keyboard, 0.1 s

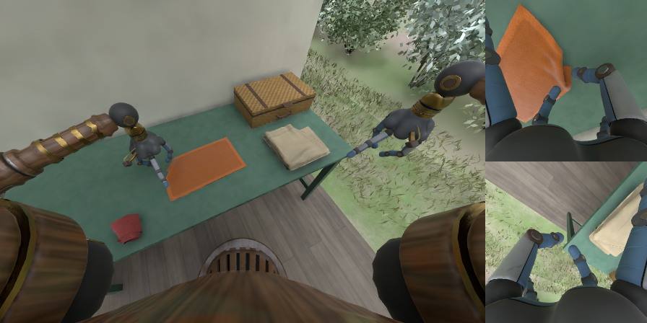R 542 504 396, 0 100 0, -28 0 96, 20, tips 0 -20 179, 146 0 158, 0 20 179, -144 0 159. L -397 647 429, 0 100 0, -88 0 -48, 41, tips 0 30 179, 145 0 158, 0 -30 179, -146 0 157. Base. Head 0 56. Camera 1553, 0 83 56, 100 0 0

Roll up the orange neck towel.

L> a2 s4 q1 x1 B -2 5 -0.9
